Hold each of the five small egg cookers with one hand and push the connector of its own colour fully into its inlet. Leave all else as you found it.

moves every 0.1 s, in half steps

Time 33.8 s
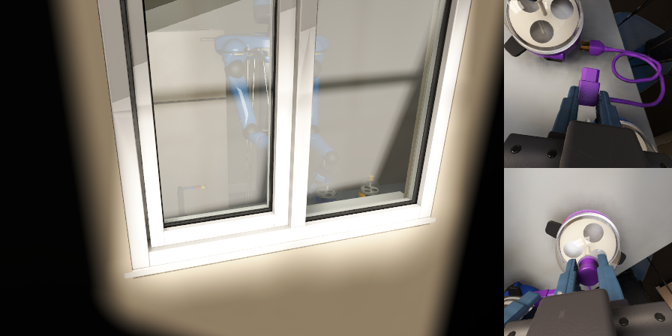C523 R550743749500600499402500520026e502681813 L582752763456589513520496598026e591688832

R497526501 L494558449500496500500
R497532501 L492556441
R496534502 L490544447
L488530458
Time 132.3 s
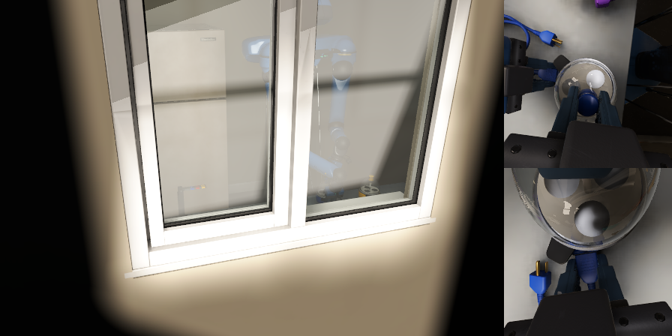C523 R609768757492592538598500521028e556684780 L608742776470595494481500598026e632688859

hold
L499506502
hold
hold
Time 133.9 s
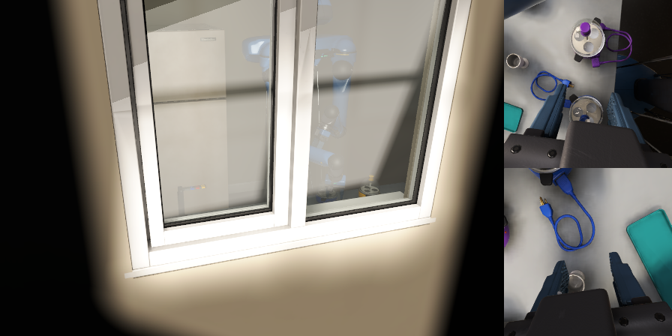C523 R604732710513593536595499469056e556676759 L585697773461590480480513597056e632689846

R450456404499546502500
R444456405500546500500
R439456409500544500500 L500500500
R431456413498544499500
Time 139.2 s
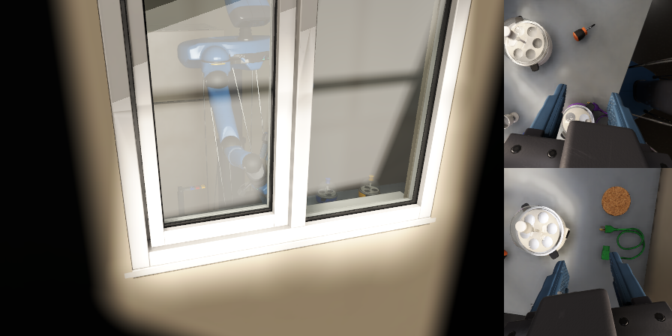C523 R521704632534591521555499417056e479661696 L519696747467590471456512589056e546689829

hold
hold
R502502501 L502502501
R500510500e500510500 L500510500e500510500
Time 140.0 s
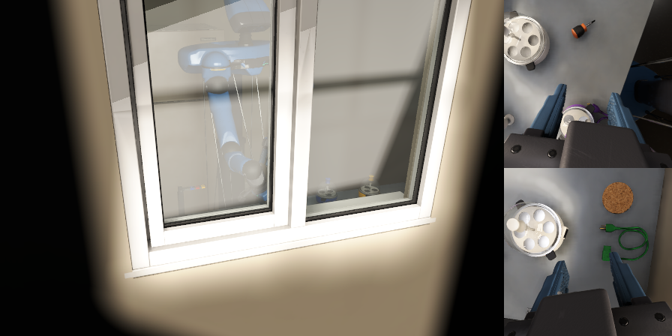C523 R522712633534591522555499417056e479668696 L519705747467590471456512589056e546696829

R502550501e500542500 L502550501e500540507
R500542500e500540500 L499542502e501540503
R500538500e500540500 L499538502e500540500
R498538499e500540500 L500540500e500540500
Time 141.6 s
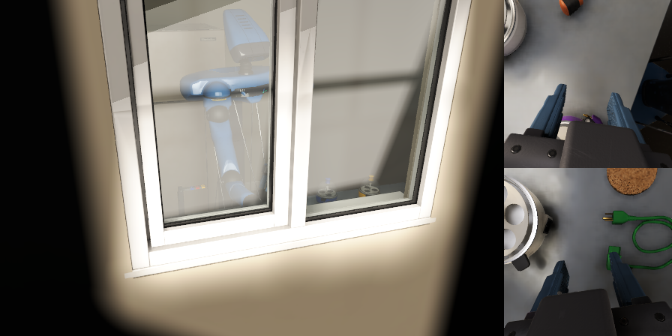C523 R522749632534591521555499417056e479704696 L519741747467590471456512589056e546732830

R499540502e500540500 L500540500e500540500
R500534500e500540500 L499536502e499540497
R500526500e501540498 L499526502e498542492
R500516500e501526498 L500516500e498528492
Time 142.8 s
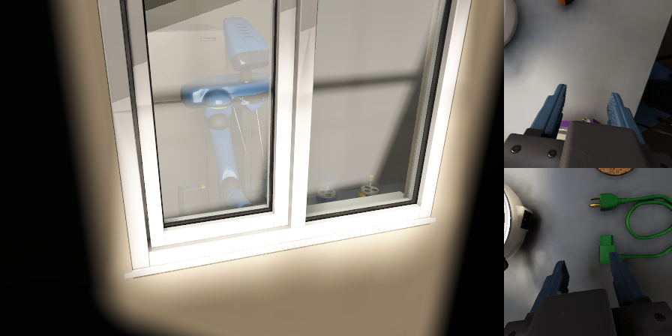C523 R519756625537591517543499410056e477711693 L519749747467590471456512589056e546742829

R473496445502530497500
R482496466501520498500
R495498489
hold
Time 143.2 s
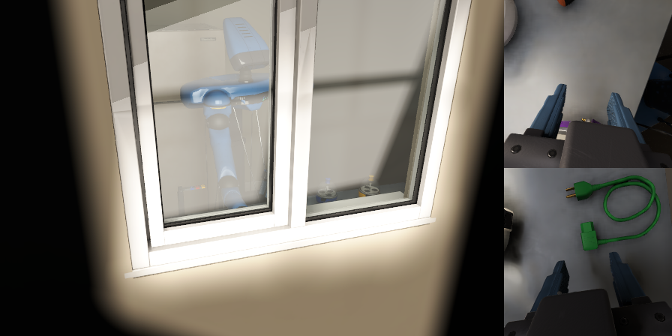C523 R516756619540591514532500405056e475707689 L519749747467590471456512589056e546742829

hold
hold
hold
R517530500500500500493
R533556501499500502489
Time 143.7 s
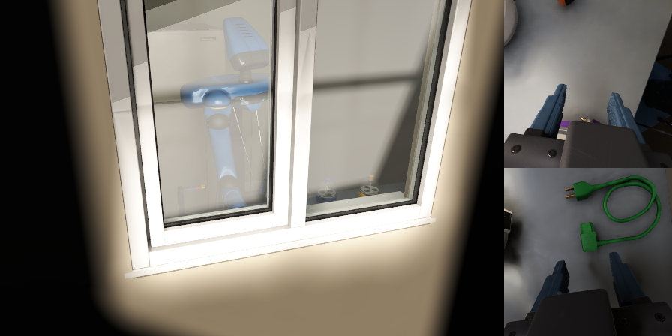C523 R517758619540591514532500405056e476707689 L519749747467590471456512589056e546742829

R531556504
R521542505
R511528505500502500500
R507518505
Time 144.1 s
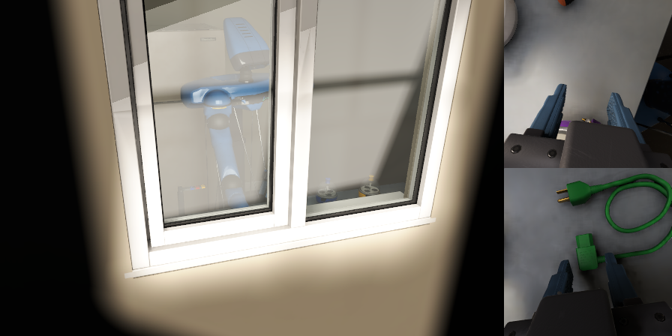C523 R522768620539591513532500405045e479706689 L519749747467590471456512589056e546742829

hold
hold
R500500500500500500460
R500500500500500500460
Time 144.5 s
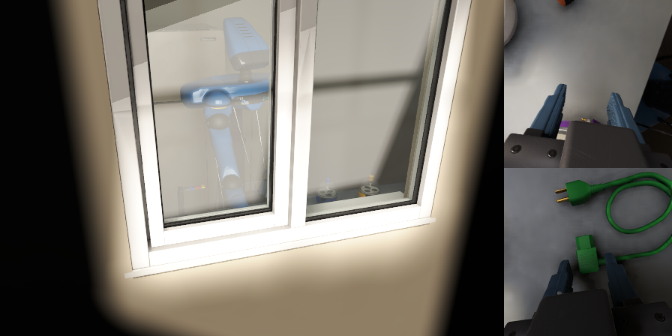C523 R523769620540591513532500405045e479706689 L519749747467590471456512589056e546742829

R500498500500500500460
R500498500500500500460
R500500500
hold
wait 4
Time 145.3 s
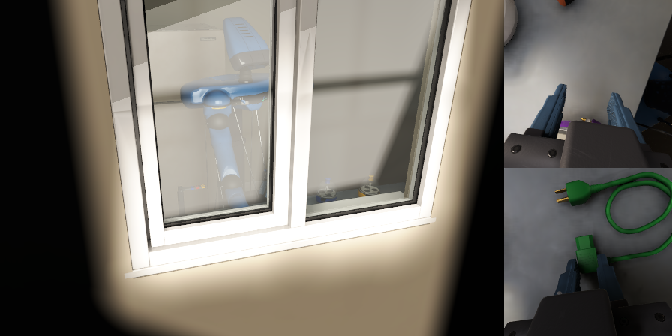C523 R523769620540591513532500405026e479706689 L519749747467590471456512589056e546742829

R501466503 L522486476496490499500
R499430504498500499500 L544470450490480500500
R495402507495500497500 L563456434486472500500
R490386508490500493500 L579450428483468496500
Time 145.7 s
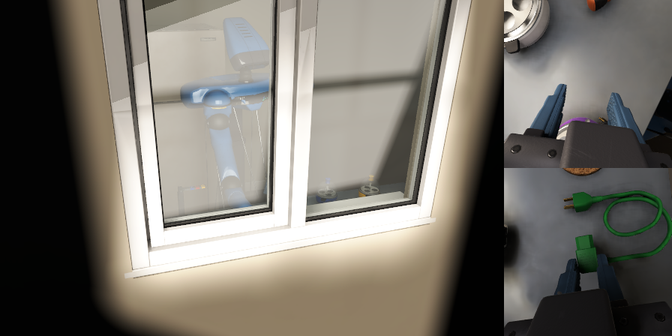C523 R522756621540591511531498405026e478709691 L527743738472588461445518581056e546742822

R486380510484500489500 L590444431483466496500
R485380511476500486500 L592442437482464497500
R499380519471502482500 L596442445482464495500
R521384526472506478500 L601440453482466495500
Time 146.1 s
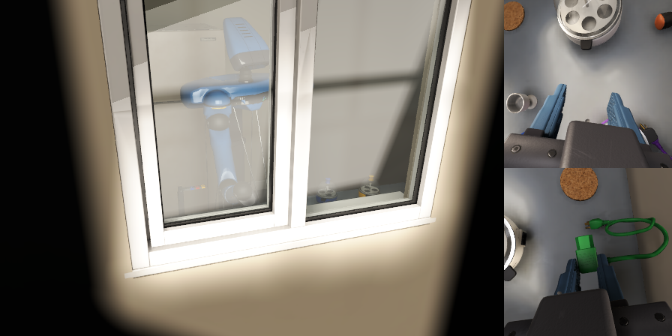C523 R520730624549587495529478407026e475715696 L548731724486582445426529561056e548741810

R545402548488518472500 L605438461483466496500
R563422568505530465500 L608438468483466496500
R565436582519534462500 L609438476485468494500
R564442591526532462500 L608440478487470494500
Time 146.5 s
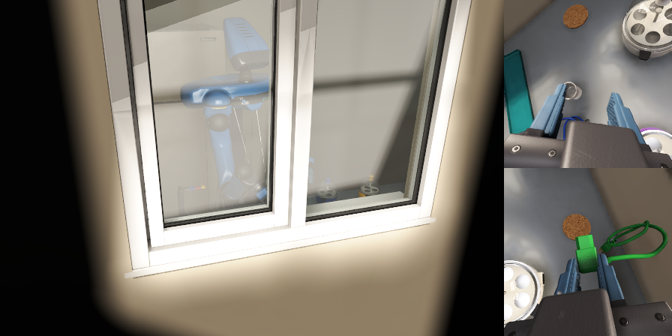C523 R532712637566574483504474403026e476722704 L572717717504575434415537538056e554738799

R566448594524524468500 L605456468493478495500
R571456593519516476500 L604474455499490497500
R580468587512510486500 L605488446506498499500
R588476583505504496500 L605494446509504501500
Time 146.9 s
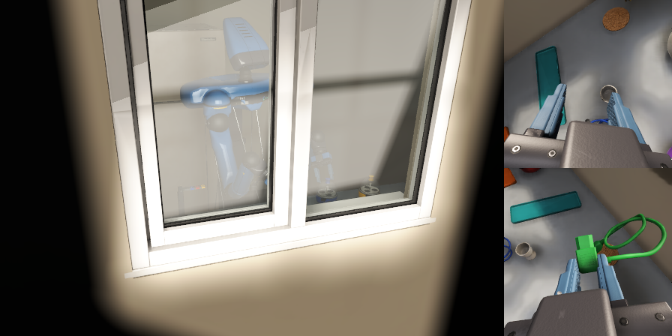C523 R547703657575564482486489402026e481727714 L595711708511575434413539529056e566732787

R588478583 L606492452509506504500
R582476586500502500500 L608488460509506504500
R573474592 L608482470507508505500
R566472597501502496500 L607478479505508506500
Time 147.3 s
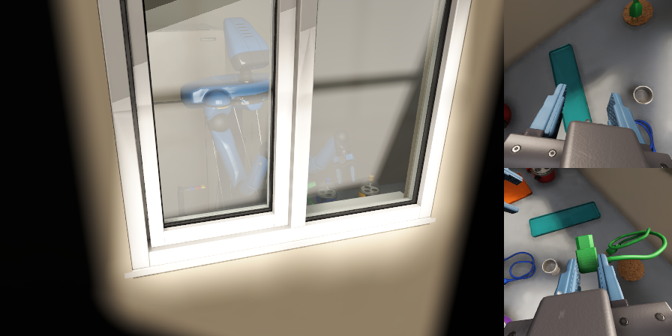C523 R565698676574565482485489402026e493727721 L619708699505579439413533536056e582720778

R561472601500502493500 L595478490504506505500
R557470603500502493500 L574480498502504504500
R548468606501502491500 L540488499
R540466611502502490500 L510494500
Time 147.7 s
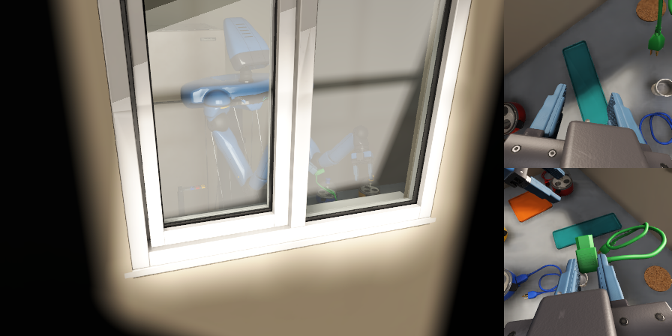C523 R578692699577561480482491402026e502727731 L635704698500581441413529540056e594711775

R532466612505502489500
R523464614506502487500
R516464613507502486500 L500500500
R510466612510502485500
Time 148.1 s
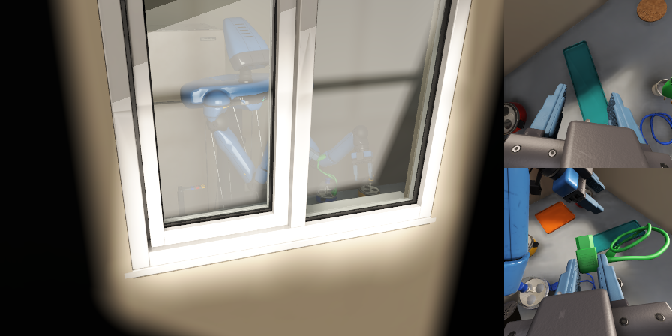C523 R583684725582554481479497402026e508727744 L635704698501581441413530540056e594711775

R502470599509502487500
R497474578508502488500
R496484544506500492500
hold
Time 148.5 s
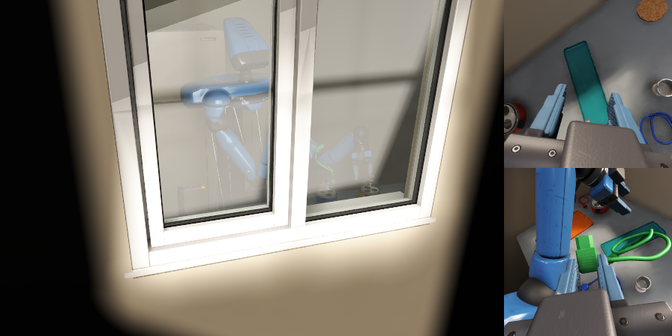C523 R583679742586548483478505403026e510727754 L635704698501581441413530540056e594711775

hold
hold
R500500500
hold
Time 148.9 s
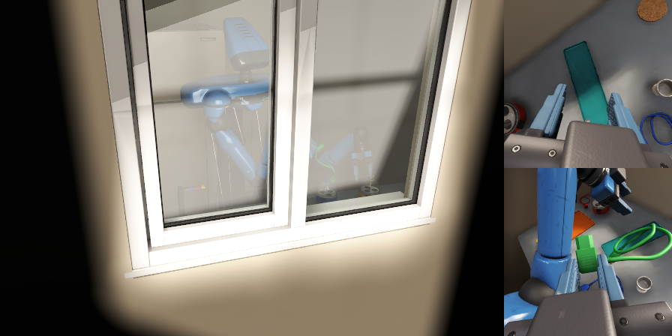C523 R583679741586548483478505403026e510727754 L635704698501581441413530540056e594711775

hold
hold
hold
hold
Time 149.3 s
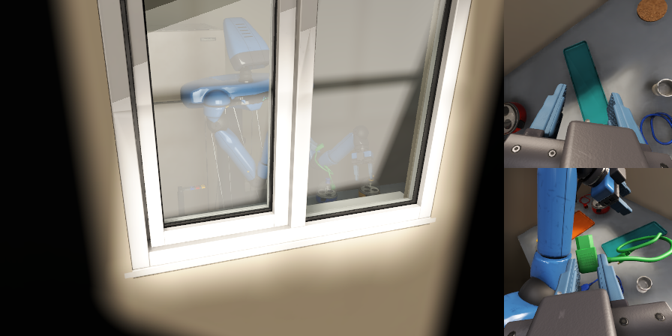C523 R583679741586548483478505403026e510727754 L635704698501581441413530540056e594711775

hold
hold
hold
hold
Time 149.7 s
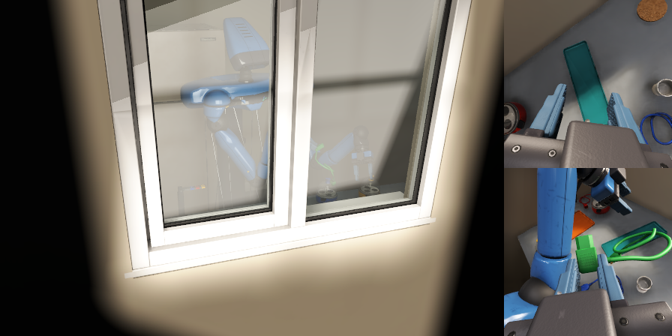C523 R583679741586548483478505403026e510727754 L635704698501581441413530540056e594711775

hold
hold
hold
hold
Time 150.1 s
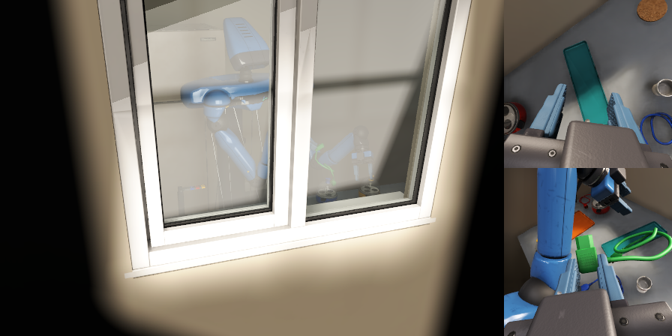C523 R583679741586548483478505403026e510727754 L635704698501581441413530540056e594711775

hold
hold
hold
hold
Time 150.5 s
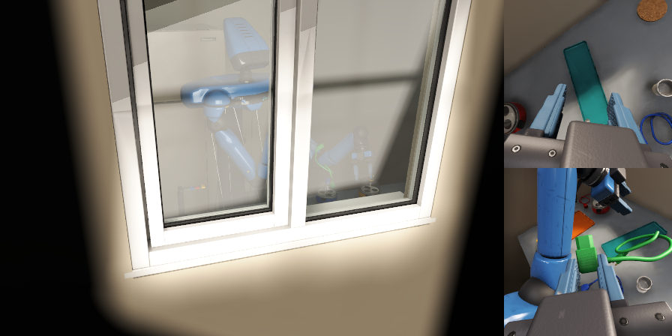C523 R583679741586548483478505403026e510727754 L635704698501581441413530540056e594711775

hold
hold
B500499495
B499498485
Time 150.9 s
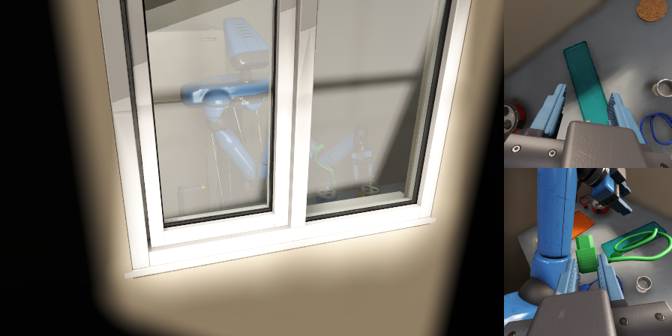C523 R583679741586548483478505403026e509727754 L635704697500581441413530540056e593711774

B499497474
B499496463
B498495453
B497494444
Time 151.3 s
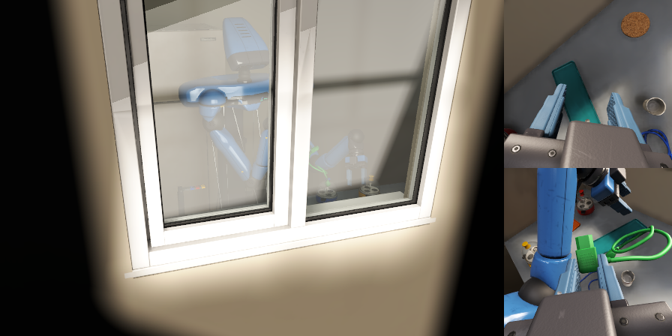C523 R573679731583548474467505406026e502727751 L620704682494581441418530549056e587711763

B497493437
B497493431
B497492427
B497492424
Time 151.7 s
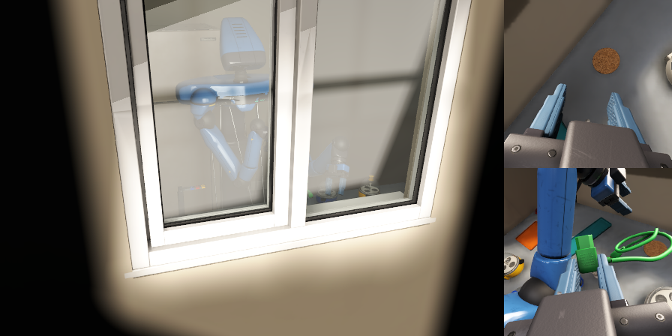C523 R552679715576548457448505415026e486727749 L587704657482581444430530565056e572711743

B497492424
B496492424
B496492427
B497492432
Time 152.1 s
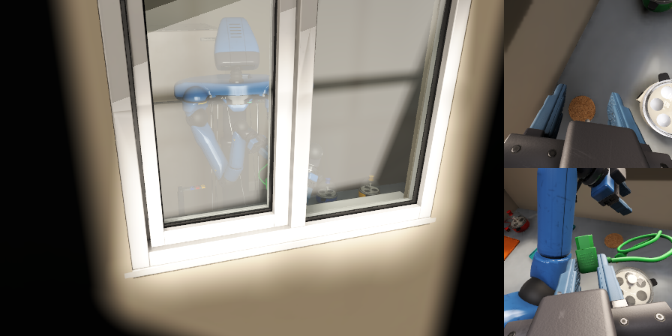C523 R525679702564548440430505429026e469727751 L546704637469581450447530580056e551711725

B498493438
B498494445
B498495454
B498496464
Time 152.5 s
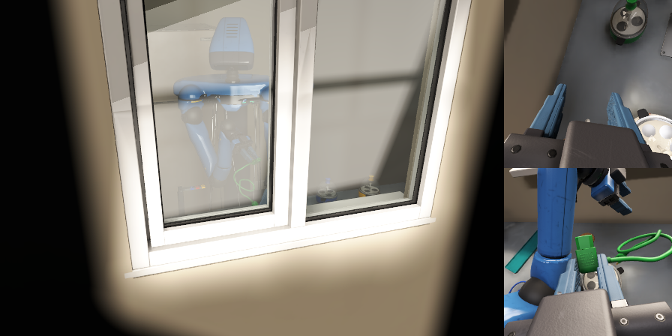C523 R503679697553548430419505442026e457727755 L513704630461581456462530588056e533711715

B499498475
B500499486
hold
hold
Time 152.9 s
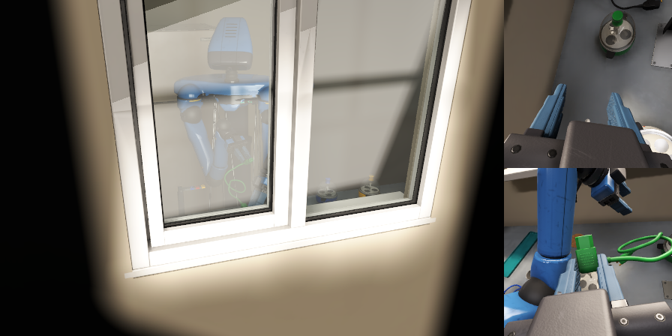C523 R497679697549548428416505446026e454727757 L503704629459581458466530589056e528711713

hold
hold
hold
hold
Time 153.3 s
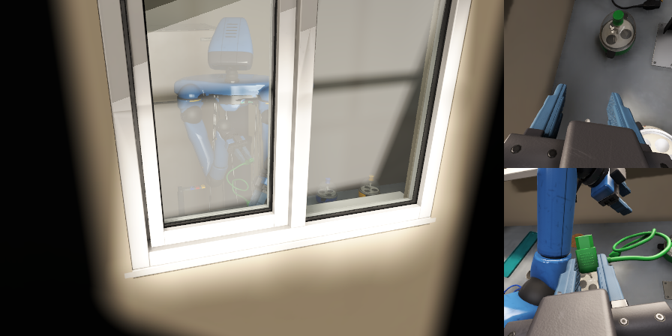C523 R497679696549548428416505446026e454727757 L504704629459581457466530589056e528711713

hold
hold
hold
hold
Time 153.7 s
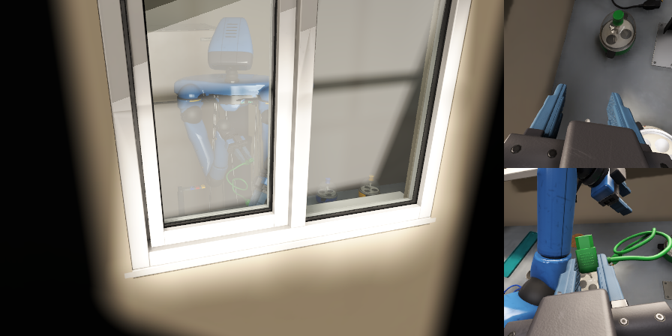C523 R497679696549548428416505446026e454727757 L504704629459581458466530589056e528711713

hold
hold
R487526498507508500500 L474514489508486513500
R471554497516518499500 L444530478518472527500
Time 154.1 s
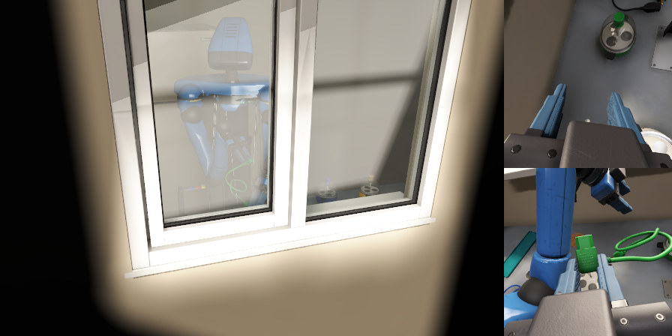C523 R496681696548550428415506448026e453728757 L501705628457580458461526588056e527711713

R457574499523526499500 L422544472527464535500
R447582500524530500500 L408552471531458539500
R437580493520530502500 L403558472531460536500
R427568483513528506500 L403558474527470528500
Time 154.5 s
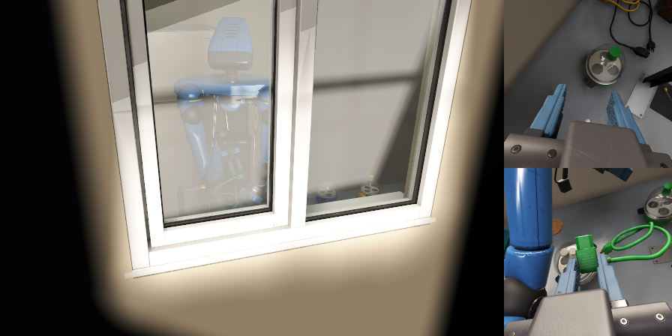C523 R485698695532562429406513469026e445734765 L483717621448576461434493575056e521711713

R420542469500522510500 L404556477513494506500
R417518455491516513500 L406552478497518486500
R424506455490510515500 L415544485490528476500
R439500465490506515500 L434534493490528476500
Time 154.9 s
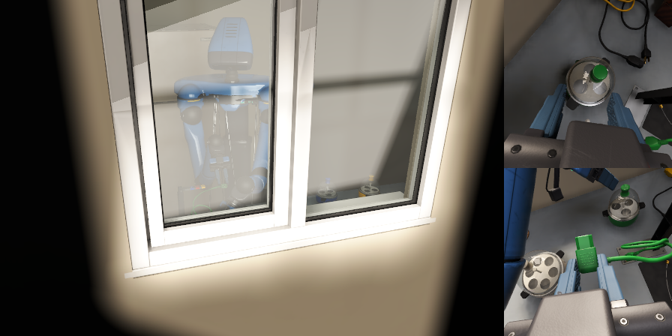C523 R467705686518562424402504481026e437736768 L462729616449580467439494579056e511705710

R465496483492504509500 L464516499493518485500
L490502500
R502498501
L502498501
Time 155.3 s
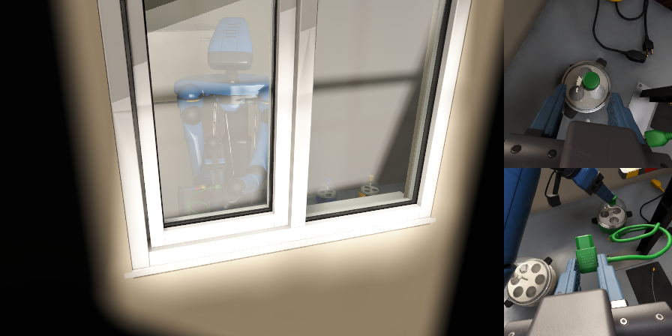C523 R463704684514560421402500483026e436737768 L458731616452582469445500584056e508702709

hold
L499500502500502500500
hold
R502498501
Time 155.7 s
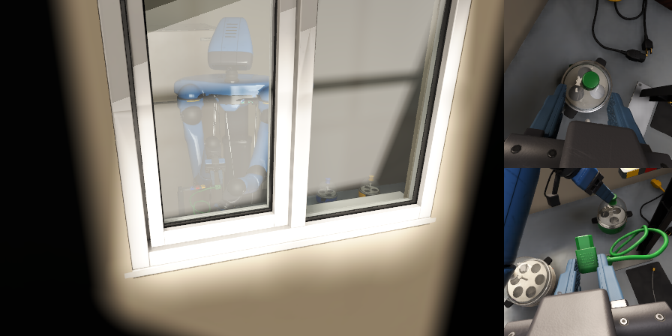C523 R463704684514560421402500483026e436737768 L458731616452582469446500584056e508702709

hold
L500500500
hold
hold
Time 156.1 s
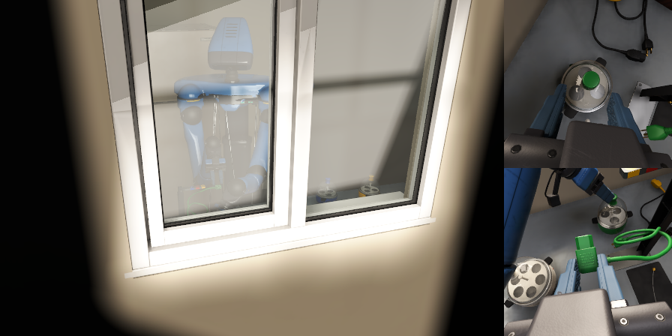C523 R463704684514560421402500483026e436737768 L458731616452582469446500584056e508702709

hold
hold
hold
hold
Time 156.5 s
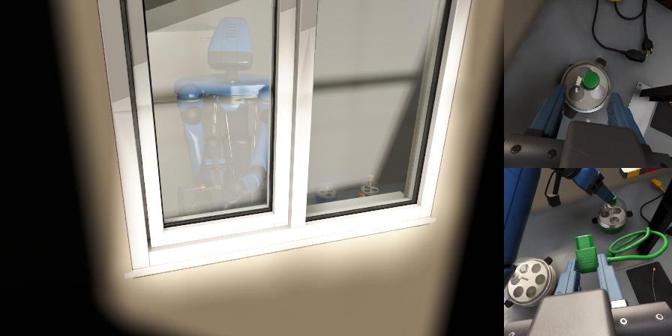C523 R463704684514560421402500483026e436737768 L458731616452582469446500584056e508702709

hold
hold
hold
hold
